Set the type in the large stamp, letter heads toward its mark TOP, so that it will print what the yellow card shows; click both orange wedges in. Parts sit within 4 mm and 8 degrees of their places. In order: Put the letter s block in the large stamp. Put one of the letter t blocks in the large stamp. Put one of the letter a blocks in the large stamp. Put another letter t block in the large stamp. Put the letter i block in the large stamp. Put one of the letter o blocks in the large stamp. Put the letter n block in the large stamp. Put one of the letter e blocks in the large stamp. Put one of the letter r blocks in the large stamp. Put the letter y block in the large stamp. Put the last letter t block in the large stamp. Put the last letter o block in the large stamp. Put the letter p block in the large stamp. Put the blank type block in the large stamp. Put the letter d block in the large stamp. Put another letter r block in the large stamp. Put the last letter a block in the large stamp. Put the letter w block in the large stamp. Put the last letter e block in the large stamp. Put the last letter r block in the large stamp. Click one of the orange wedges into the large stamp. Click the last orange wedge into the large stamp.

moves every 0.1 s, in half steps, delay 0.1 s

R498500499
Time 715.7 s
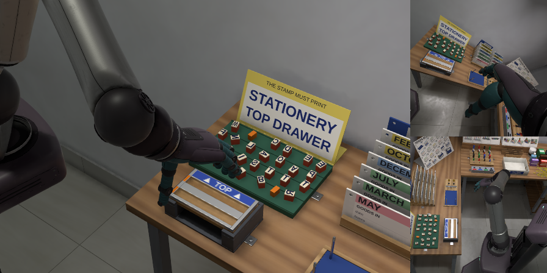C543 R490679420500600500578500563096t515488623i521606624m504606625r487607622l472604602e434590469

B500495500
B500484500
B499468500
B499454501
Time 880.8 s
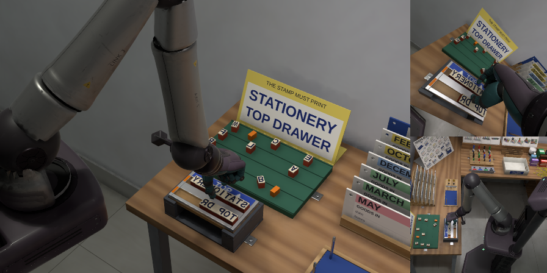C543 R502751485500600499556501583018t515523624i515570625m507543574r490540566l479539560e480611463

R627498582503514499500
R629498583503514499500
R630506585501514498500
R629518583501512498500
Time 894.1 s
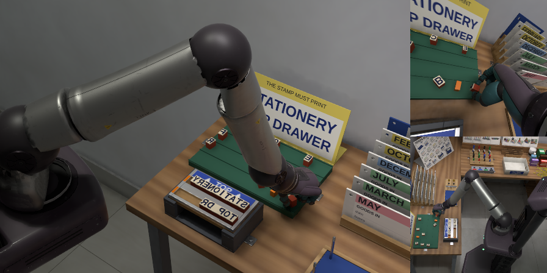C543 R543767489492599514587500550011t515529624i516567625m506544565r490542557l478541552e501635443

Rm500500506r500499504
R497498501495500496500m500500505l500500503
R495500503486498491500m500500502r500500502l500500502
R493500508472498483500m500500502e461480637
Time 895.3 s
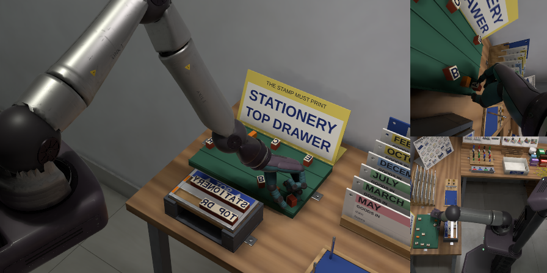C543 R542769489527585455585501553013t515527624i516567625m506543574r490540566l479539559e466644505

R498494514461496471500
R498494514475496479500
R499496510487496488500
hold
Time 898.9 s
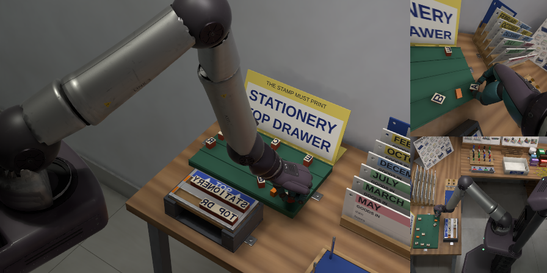C543 R542765489499599516600499507002t515535624i517559625m507544565r490541558l478541552e496631458

R495502488578534498500
R494504492569530495500m500501499r500501499l500501499
R493506496550522495500
R492510498530514497500
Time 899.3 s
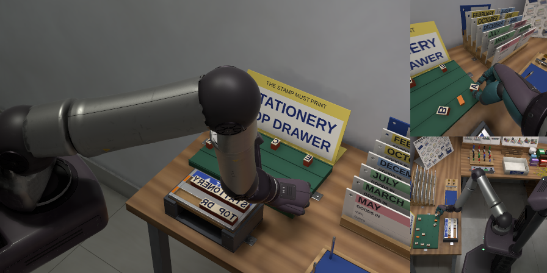C543 R542765488507583555599500488002t516535624i517559625m507544563r490542556l478541551e504645422

R494512500515508499500
R496516501
R496518499
R498516499
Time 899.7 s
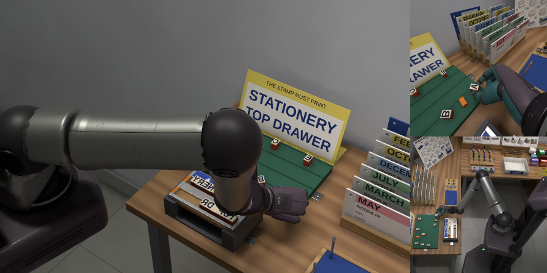C543 R542766488512575565598500481002t516535624i517559625m507545562r490542556l478542550e504654414

R498512499
R498506499
hold
hold
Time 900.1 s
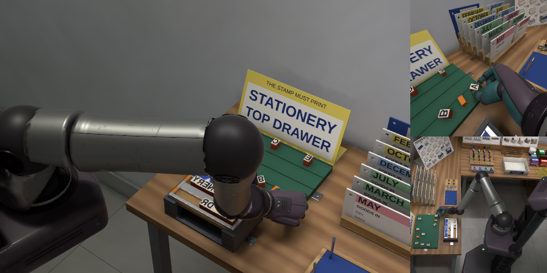C543 R542768488513574566598500481002t516535624i517559625m507545562r490542556l478542550e504656414

hold
hold
hold
R495498503
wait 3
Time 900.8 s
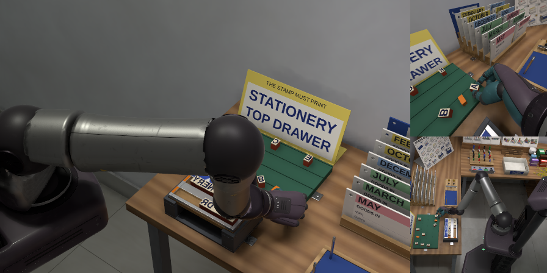C543 R541769489512575565598500481002t516535624i517559625m507545562r490542556l478542550e504656414

hold
Rt502509497i501491497
Rt500501500i500499500
Rt500498500i500502500
Rt500496500i500504500
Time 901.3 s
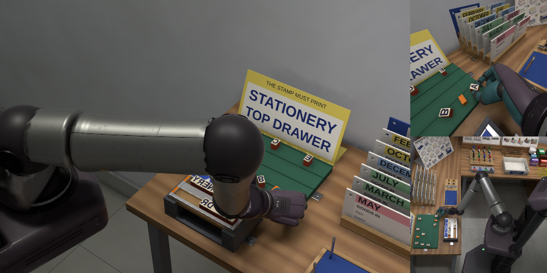C543 R541769489513575565598500481003t516534624i517559625m507545562r490542556l478542550e504656414

Rt500491500i500509500m500500502r500499502l500499501
Rt500491500i499509500m500499505r500499504l500499503
Ri499506500m500499506r500498507l501498506
Rt499498500m500500506r500499506l501499504
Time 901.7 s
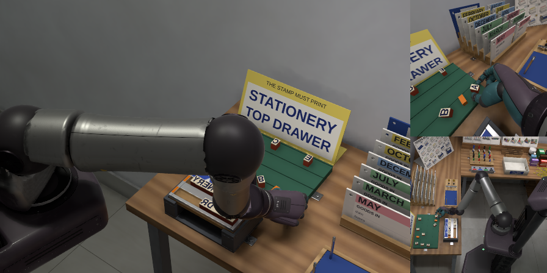C543 R541768489513575565598500481015t516526624i516568626m507544565r490541558l478541552e504656414

Ri499500500m500500506l501498503
Rm500500505r500500502l501499503
R498496499r500500502
R498490499r500500502l500500502
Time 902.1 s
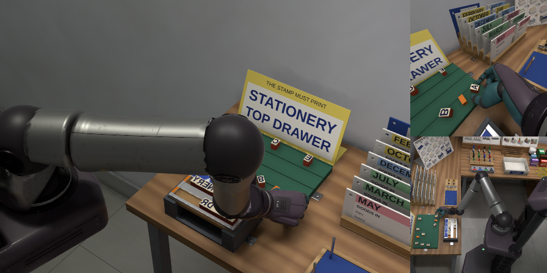C543 R541769489513575565598500481018t515524624i515570626m507544572r490540563l479539556e504656414

R498478499
R498464499l500500501
R500450500498496499500
R500442500496490501500
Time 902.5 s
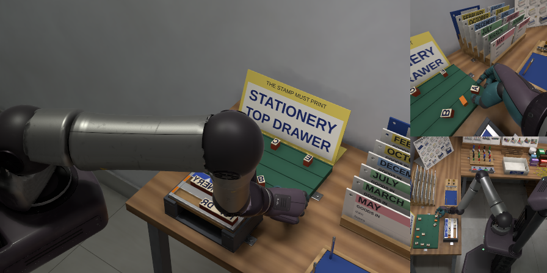C543 R541766489513575565598500481018t515524624i515570626m507544574r490540566l479539559e504654414

R501446503489476501500
R503462505483458501500
R502478507475442500500
R504490508470428497500
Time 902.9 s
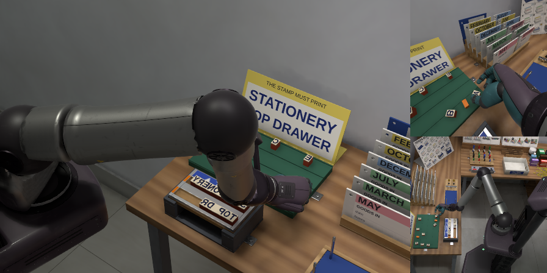C543 R542758489505578563600500492018t515524624i515570626m507544574r490540566l479539559e501644414

R504494508466422494500
R505496506464418489500
R503496505465418485500
R503496505466418481500
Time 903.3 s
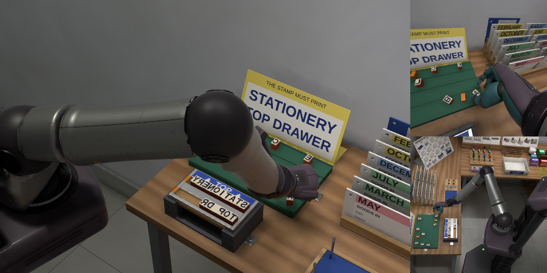C543 R541757490484588545594500534018t515524624i515570626m507544574r490540566l479539559e499642409

R501498504469420478500
R500504506472418474500
R498510506477418472500
R496514507481418469500
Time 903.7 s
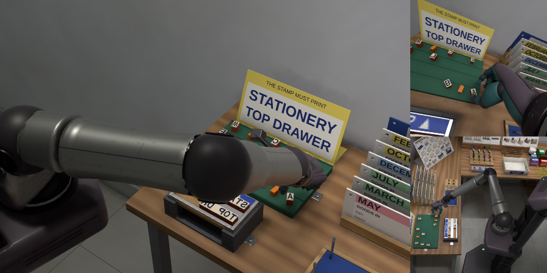C543 R542757490480596519568500573018t515524624i515570626m507544574r490540566l479539559e499654399

R494516506485422468500
R494514506489430469500
R492512504493444477500
R495508503495462484500
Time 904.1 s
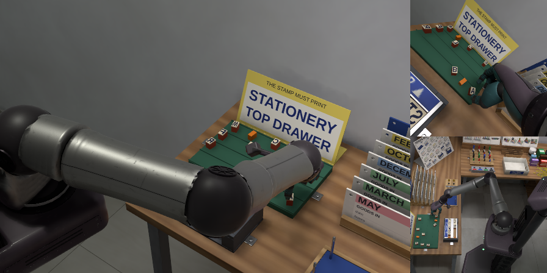C543 R542760491493600503530500595018t515524624i515570626m507544574r490540566l479539559e499667396

R496504501499478491500
R497504501
R497504501
R497504501
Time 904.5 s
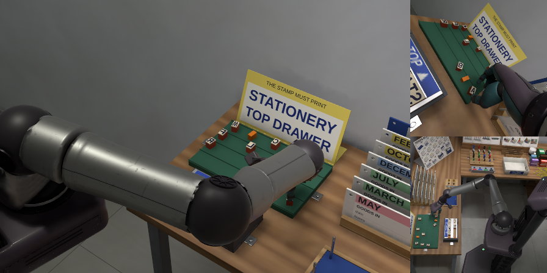C543 R542761491500600500513500599018t515524624i515570626m507544574r490540566l479539559e499671396

hold
R498502499
R498500499
hold
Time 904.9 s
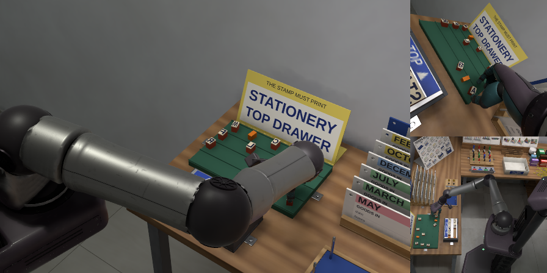C543 R542762491500600500513500599018t515524624i515570626m507544574r490540566l479539559e499672396

hold
R498506499500504500500
R499514497500506500500
R499520497
R499520497
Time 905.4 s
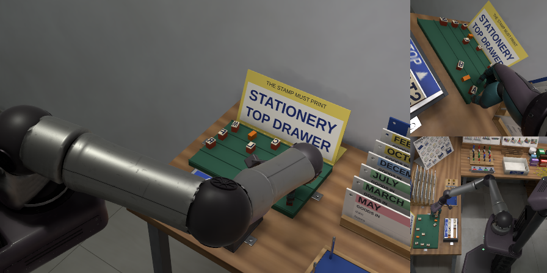C543 R542764491500600500515500599018t515524624i515570626m507544574r490540566l479539559e499672397

R498514499
hold
hold
hold
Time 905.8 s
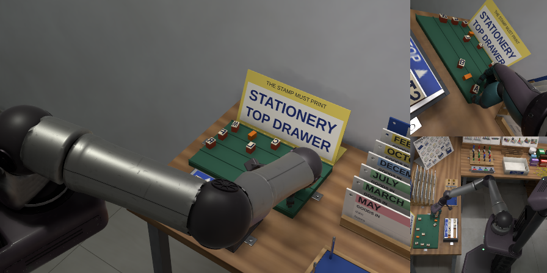C543 R542766491500600500515500599018t515524624i515570626m507544574r490540566l479539559e499673397

R498500499t500505500i500494500
R498502499498502499500
Rt500505500i500494500
Rt500504500i500494500
R497492501t500504500i501494500
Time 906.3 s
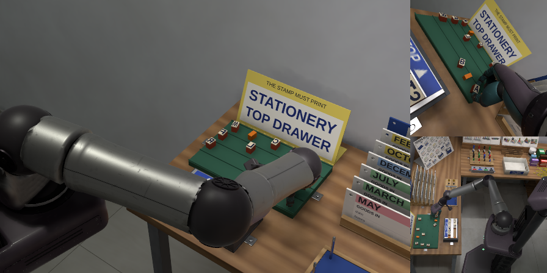C543 R542767491500600499516501599010t515529624i515564626m507544574r490540566l479539559e499673397

R497484501t501503499i501496499
R498468499t501509497i502490496m500500498r500500498l500500498
R494452498t501516495i502485494m500500497r500500497l501500497
R482440496501504498500t501517495i502484494m500500497
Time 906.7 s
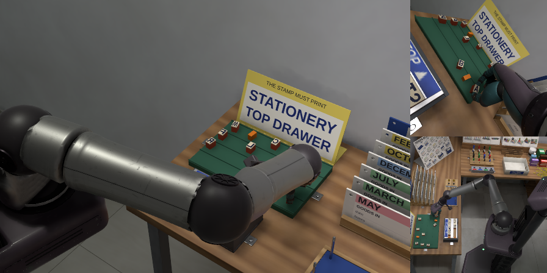C543 R542764491500600499516501599008t515529624i516562625m507544573r490540565l479539558e499671397

R464434495500508500500t501517495m500500497r500500497l501501497
R430436488500518500500t502517495m500500497r500500497e480390485
R399442482500526500500m500500497l500500498e474346511
R385460480500528500500m500500497r500500497l500500498e473318552
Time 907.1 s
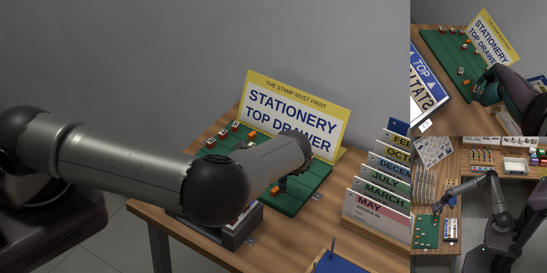C543 R535754490500600499522501597008t515530624i515561625m507544569r491540561l479540555e498659395

R382476481501528503500
R390486482501526503500m500500497r500501497l500501498e468310674
R385488480501528503500e456334706
R373488477500534500500m500500497e446374703
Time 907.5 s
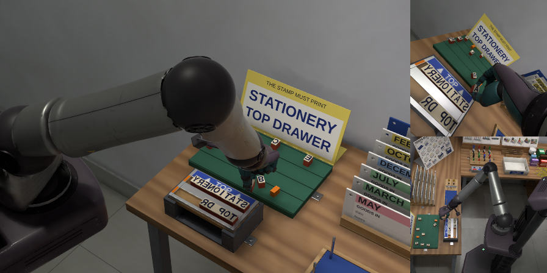C543 R518750487500600500535501594008t515530624i515561625m507544566r491540558l479540553e493628410

R371492472501538498500m500501498r499501499l500501499
R376496469499538497500
R402500473499530497500
R433504481496520499500r500501499
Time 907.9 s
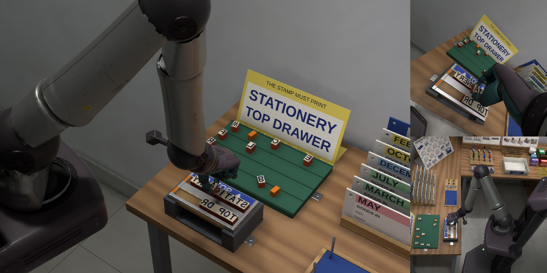C543 R495749483499600501555500584008t515530624i515561625m507545563r490541557l478541551e486611439

R464506489
R483508495498504499500
R494508498
hold
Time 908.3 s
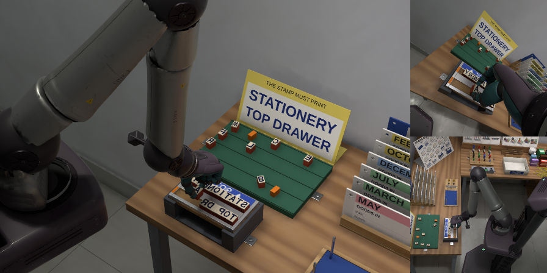C543 R489750481500600500560500580008t515530624i515561625m507545563r490542556l478541551e485611447

hold
R499502497
hold
R499500497
hold
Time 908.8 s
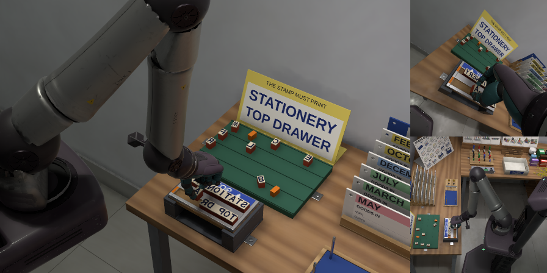C543 R489751481500600500560500580008t515530624i515561625m507545563r490542556l478541551e486612448

hold
R501502498499502502500
R503508499499504502500
R503516499499504502500
R503522499
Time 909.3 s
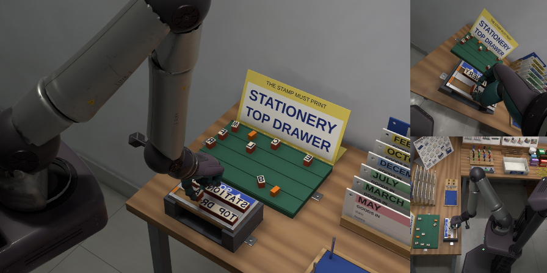C543 R489751481499600499561501579008t515530624i515561625m507545563r490542556l478541551e486613448

R501524496
R501522496
R501518496
R503512497
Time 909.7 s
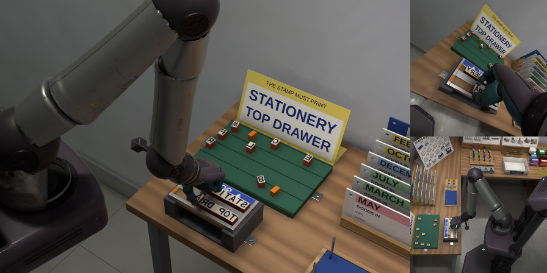C543 R490755481499600499562501579008t515530624i515561625m507545563r490542556l478541551e489617449

hold
hold
R499500497
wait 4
R501500498
hold
hold
hold
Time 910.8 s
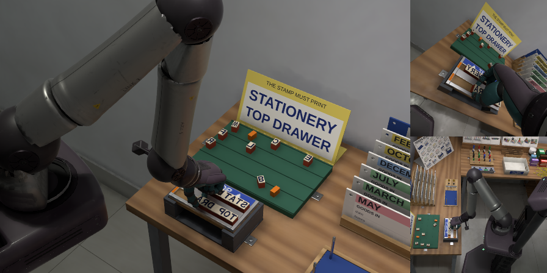C543 R490757481499600499562501579008t515530624i515561625m507545563r490542556l478541551e490619449

Rt501509498i501492498
Rt499500500i500499500
R499500497t500498500i500502500
Rt500496500i500504500
Rt500495500i500507500m500500502r500499502l500499502
Rm500501504r500497503l500499504
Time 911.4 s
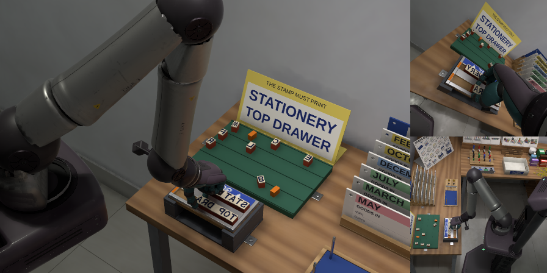C543 R490757481499600499562501579013t515527624i515565625m507545563r490542556l478541551e490619449

Rt500498500m500498508r500499506l500499503
Rm499498508r500499504l501499505
R499494497m499499506r500500503
R499486497r500500502l501499504
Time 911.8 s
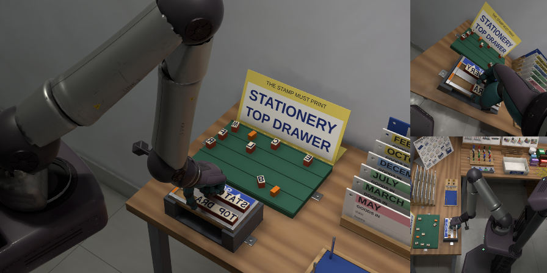C543 R490757481499600499562501579017t515524624i515569625m506543572r490540562l479540556e491619449

R499476497m500500502r500500502l500500502
R498470499r500500502
R502470507m500500501r500500502
R506474521500498500500
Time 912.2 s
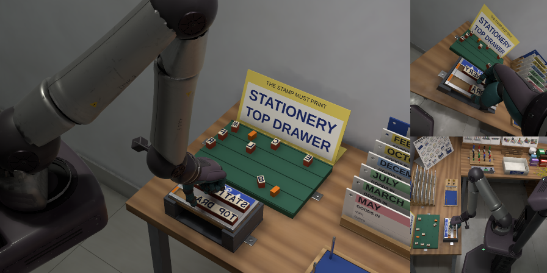C543 R490753480499600499562501579018t515524624i515570625m506543574r490540565l479539559e488615448

R512482548500496500500
R523488581500492500500
R531494613500490500500
R539498636500486500500
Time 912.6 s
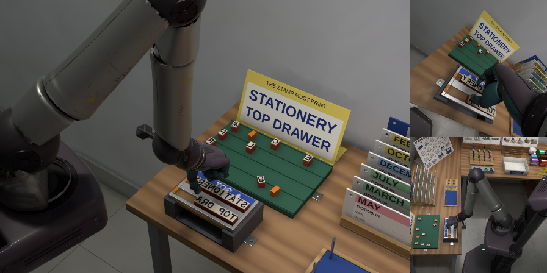C543 R493751489499600499559501580018t515524624i515570625m506543574r490540565l479539559e485612451

R541498647501486498500
R542498652501484498500
R541496654503484499500
R543496654503484499500
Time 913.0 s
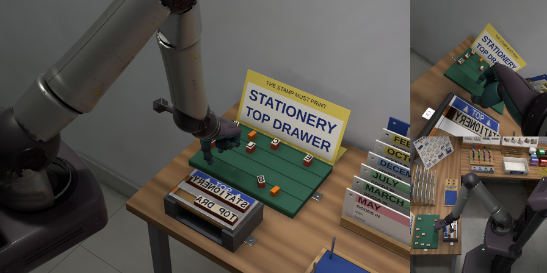C543 R500751513499600499552502585018t515524624i515570625m506543574r490540565l479539559e482614462

R544502652503486499500
R543510654503486499500
R540530645503486499500
R537550629501488498500
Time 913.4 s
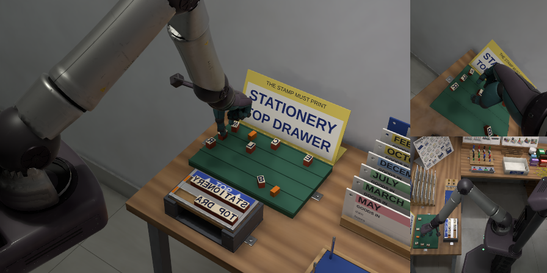C543 R507752539499600499545501589018t515524624i515570625m506543574r490540565l479539559e483621473

R529556600501490498500
R517544564
R509528530503496499500
R503516509
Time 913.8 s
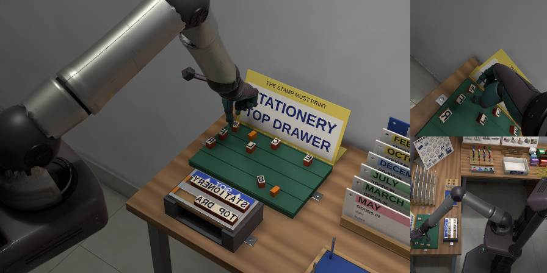C543 R512760555500600499540501592018t515524624i515570625m506543574r490540565l479539559e485634482

R502512501
R501510498
R501506498
hold
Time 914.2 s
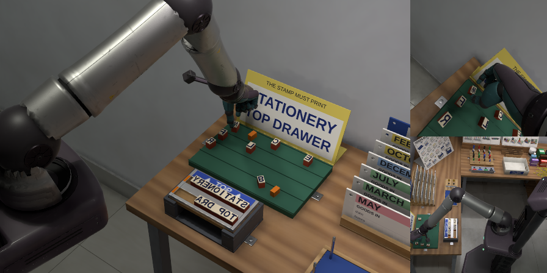C543 R512762556500600500539500592018t515524624i515570625m506543574r490540565l479539559e486637483

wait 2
R501506498
R501514498
R501520498
R499520497
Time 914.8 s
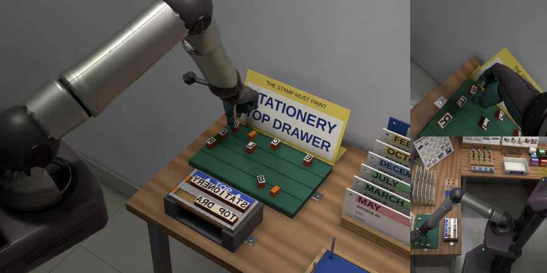C543 R513763556500600500540500592018t515524624i515570625m506543574r490540565l479539559e487638483

R499514497
hold
hold
hold
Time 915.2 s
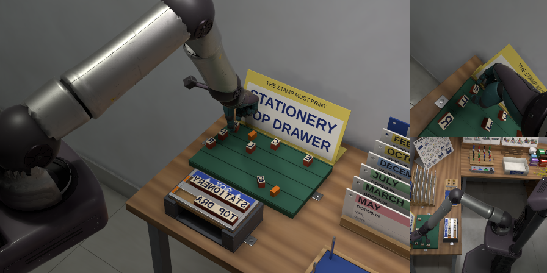C543 R513766556500600500539500592018t515524624i515570625m506543574r490540565l479539559e487641484

R499500497t500505500i500495500
R499502497
Rt500505500i500495500
Rt500504500i500495500
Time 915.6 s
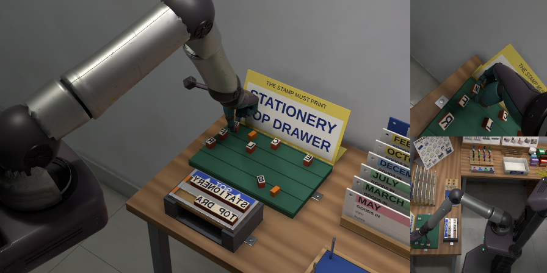C543 R512767556500600500540500592012t515528624i516566626m506543574r490540565l479539559e487641484

R501492498t500504500i500495500
R501484498t500499500i500498500
R501466496t501506498i501493498m500500499
R499452496500498500500t501513496i502487496m500500497r500500497l500500497
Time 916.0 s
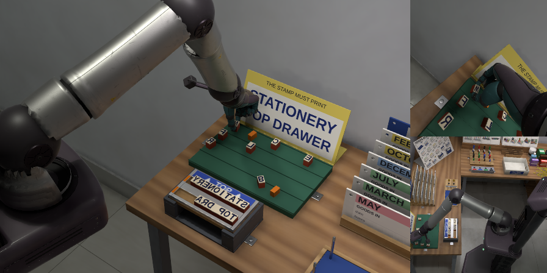C543 R513766556500600500539500592009t515529625i515564626m506543574r490540565l479539559e487640484

R497438491500492500500t501518494i502484494l501500497
R493434481500482500500m500500497r500500497
R486436464499462502500t502517495i503483494m500500497r500500497l501501498
R482444446499442502500m500500497l500500498
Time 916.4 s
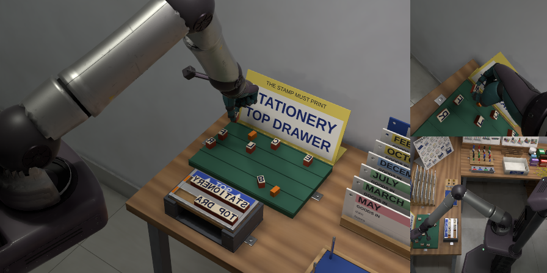C543 R512756555500600500534500594007t515531624i515562625m506544571r490540562l479539556e487634479

R476456431499424502500m500500497r500500497l500500498
R474466423502414501500m500500497r500500497l500500498
R475478419502408501500
R476486417504406501500m500500497r500501498l500501498
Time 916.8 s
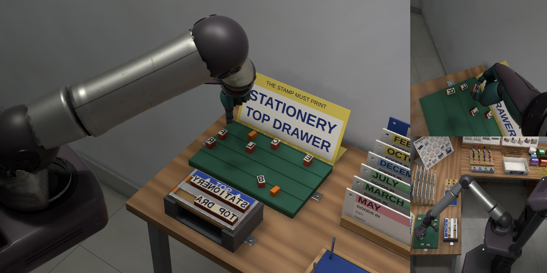C543 R507750544500600499493501600007t515531624i516562625m506544567r490540559l479540554e500639454

R474492418502406501500
R472496418501406503500
R469498419501406503500m500501498r499501499l500501499
R470500417501406503500
